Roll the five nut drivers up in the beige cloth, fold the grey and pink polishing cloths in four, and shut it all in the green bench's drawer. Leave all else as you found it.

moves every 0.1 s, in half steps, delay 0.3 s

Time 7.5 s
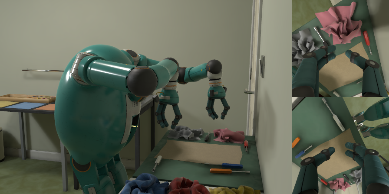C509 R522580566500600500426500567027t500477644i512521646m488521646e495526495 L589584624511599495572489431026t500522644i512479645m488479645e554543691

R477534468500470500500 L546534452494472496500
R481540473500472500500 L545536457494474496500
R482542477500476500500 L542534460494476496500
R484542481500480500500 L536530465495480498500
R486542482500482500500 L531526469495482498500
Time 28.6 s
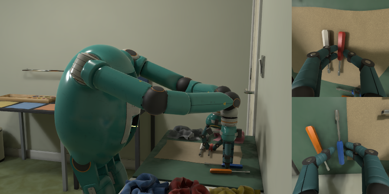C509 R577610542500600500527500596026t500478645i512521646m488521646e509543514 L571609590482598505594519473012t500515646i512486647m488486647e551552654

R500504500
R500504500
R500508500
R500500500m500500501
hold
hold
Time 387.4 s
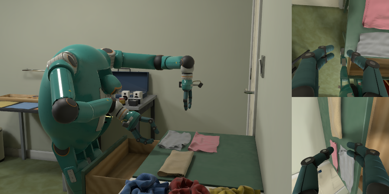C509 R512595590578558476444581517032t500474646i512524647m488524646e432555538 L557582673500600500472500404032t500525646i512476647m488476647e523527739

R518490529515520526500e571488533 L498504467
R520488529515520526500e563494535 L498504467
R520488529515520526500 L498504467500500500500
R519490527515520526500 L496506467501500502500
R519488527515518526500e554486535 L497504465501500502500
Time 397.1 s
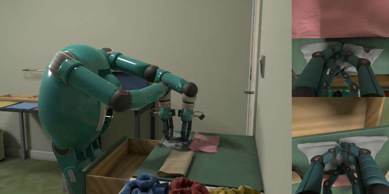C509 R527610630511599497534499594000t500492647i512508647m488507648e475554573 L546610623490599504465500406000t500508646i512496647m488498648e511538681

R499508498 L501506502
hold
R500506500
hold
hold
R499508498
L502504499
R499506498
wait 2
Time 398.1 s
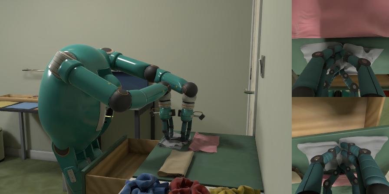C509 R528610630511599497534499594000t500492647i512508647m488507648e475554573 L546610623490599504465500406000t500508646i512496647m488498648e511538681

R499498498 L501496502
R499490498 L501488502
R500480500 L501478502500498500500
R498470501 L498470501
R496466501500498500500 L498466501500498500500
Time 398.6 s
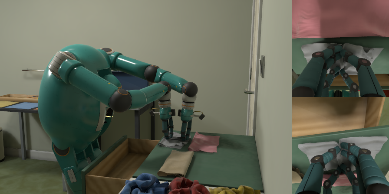C509 R527609629510599497534500594000t500492647i512508647m488507648e475554573 L546609623490599504465500406000t500508646i512496647m488498648e511538681

R496464501 L498464501500498500500
R496464500499498503500 L499462503
R497462499 L500460504500498500500
R496462501501496502500 L497462503500496500500
R496462501500496500500 L497462503500496500500
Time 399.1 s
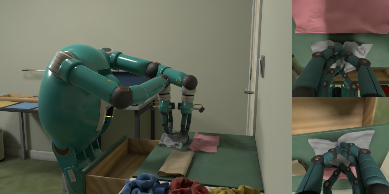C509 R527599629510599497533500594000t500493646i512507646m488507648e477550572 L546599623490599504467500406000t500508646i512496646m488498648e515533685

R496462501500494500500e508468493 L495462504500496500500
R494462502500494500500e509456490 L496462506500494500500
R494462502500494500500e508462493 L496462506500494500500
R494464502e507472495 L498464505501494502500
R494466502501496502500e507468495 L498468505501494502500
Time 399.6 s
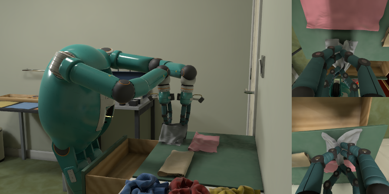C509 R526589630510599497529500596000t500494646i512507646m488507648e479542570 L545588624491600503471500404000t500508646i512496646m488498648e517528689

R496470501501496502500e506460493 L497470503
R498476501500496500500 L497474503500496500500
R498482501 L497482503
R498490501
L500498500
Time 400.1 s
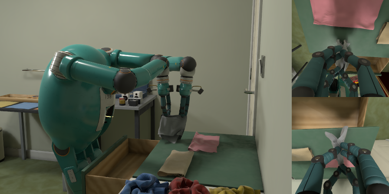C509 R525580630510599497525500597000t500494646i512507646m488507648e480533568 L544579625490599503475500403000t500508646i512496646m488498648e519524691

hold
L500500500
hold
hold
hold
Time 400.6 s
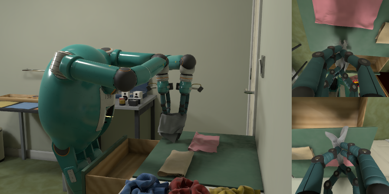C509 R525579630510599497525500597000t500494646i512507646m488507648e480532568 L544578626490599503476500403000t500508646i512496646m488498648e519524691

hold
hold
hold
R498500501500494500500 L499500503498496501500
R497500499500490500500 L500500504498492501500
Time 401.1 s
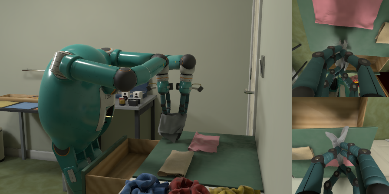C509 R525579630510599497525500597000t500494646i512507646m488507648e480532568 L544578626490599503476500403000t500508646i512496646m488498648e519524691

R497500497500490500500 L498500507500490500500
R497498497501488502500 L497498508500488500500
R497498499501486502500 L497498508500486500500
R497498499500486500500 L497498508500484500500
R495498498500484500500 L495500509500482500500
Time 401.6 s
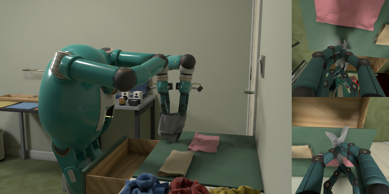C509 R524578630510599498517500599000t500494646i512507646m488507648e480532568 L544578627490599502483500402000t500508646i512496646m488498648e520524694

R493498498500482500500 L495498510500482500500
R493498498500478500500 L495498510501480502500
R495498498500478500500 L494498513499478503500
R494498496500476500500 L495498515498476501500
R492498497500476500500 L493498516500476500500
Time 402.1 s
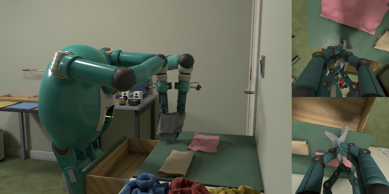C509 R523578629510599500501500600000t500494646i512507646m488507648e479532566 L542577629490599500499500400000t500507646i512496646m488498647e521525698

R493498498500476500500 L491498514500476500500
R492498501500474500500 L487498516500474500500
R492500501501474502500 L488500518500474500500
R492500501501474502500 L486500518500476500500
R491500499500476500500 L486500518500474500500
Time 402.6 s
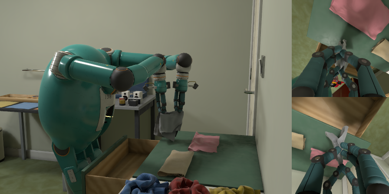C509 R521577629510599502481500598000t500494646i512507646m488507648e478531564 L540577633490599497520499402000t500507646i512496647m488499647e523526704

R491498499500476500500 L487500516500474500500
R492500501500474500500 L488500518501476502500
R492500501500474500500 L486500518499476503500
R492502501500476500500 L483500517498474501500
R491502504497474499500 L481502518499474498500e500514528
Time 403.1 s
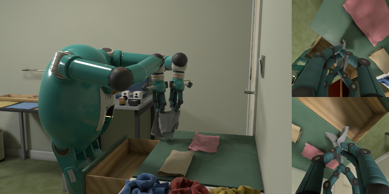C509 R519577629509599504458500591000t500494646i512507646m488507648e477531563 L537577637491599495543499409000t500507645i512496647m488499647e524527711

R491502504497474499500 L479502519499476498500
R491500504497474499500 L479502517497476499500
R491502504499476498500 L481502516497474499500
R491502504499476498500 L479502517498474501500
R491502504497476499500 L479502517498476501500
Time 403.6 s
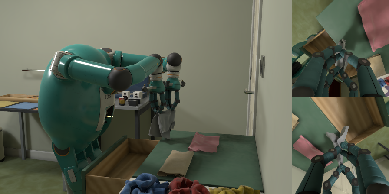C509 R516577630509599505435502576000t500494646i512507646m488507648e476531562 L531577643494599491564497423000t500507645i512496647m488499647e525530720

R491504504497474499500 L479504517499476498500
R493506503499474498500 L479506517499474496500
R493508503499476498500 L478508515497474497500
R493510505497476497500 L477510513497476497500
R493510505497474497500 L479510512499476496500
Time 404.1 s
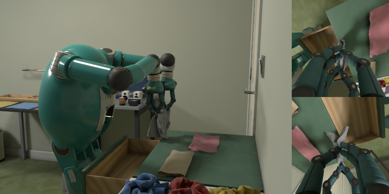C509 R514578631510599506419505559000t500494646i512507646m488507648e476531561 L525578647498599489581495441000t500507645i512496647m488499647e524532727

R493510505499474496500 L477510513499476498500
R493512505499476496500 L477510513499476496500
R493510505499478496500 L479510512499476496500
R493512505498480494500 L481512512499478496500
R494524502497486493500 L486524508497486493500
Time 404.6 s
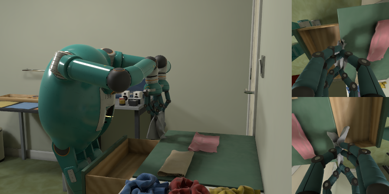C509 R512581632511599506409508540000t500494646i512507646m488507648e475532561 L520580650503599487591492459000t500507645i512496647m488499647e524534730

R496536501496492489500 L491536504496492489500
R498544501495496487500 L494542502496498489500
R498546501495498487500 L496544501496500489500
R498542501497500488500 L498542501497500486500
R497538499497502488500 L498538501497500488500
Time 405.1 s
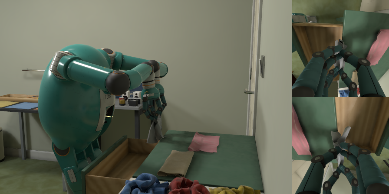C509 R511588633519598505405517527000t500494646i512507646m488507648e474536560 L516588652513598485595483473000t500507645i512496647m488499647e522540734

R499532498496502491500 L498532501496500491500
R498526501497500493500 L498526501497500493500
R500516500 L500514500
R499506498499500498500 L500504500499500498500
hold
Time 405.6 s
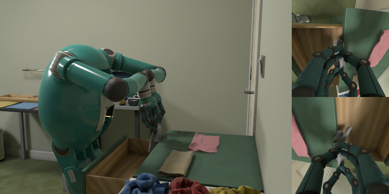C509 R510598633529596502407527526000t500494646i512507646m488507648e472542560 L516597652523596482592473473000t500506645i512496647m488499647e520545735

hold
R500500500
hold
hold
hold
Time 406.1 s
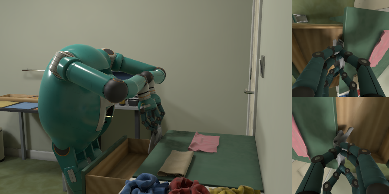C509 R510599633529596502408528526000t500494646i512507646m488507648e472542560 L516598652524595482592472473000t500506645i512496647m488499647e520546735

hold
hold
hold
hold
hold
